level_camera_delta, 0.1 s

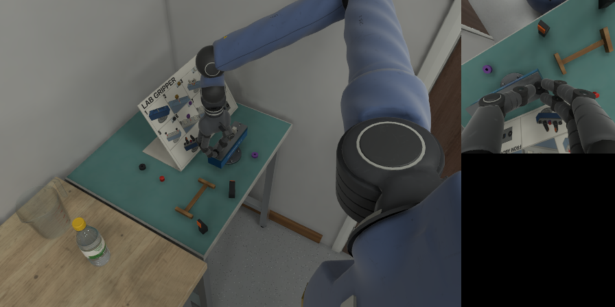R -48 951 830, 1 100 0, -88 0 -48, 8, tips 0 -16 175, 15 15 177, -15 15 177. Base. Camera 1071, 0 76 65, 100 0 0

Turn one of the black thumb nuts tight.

R501502499501548500497t500502499i500500500m500499499 B500500500
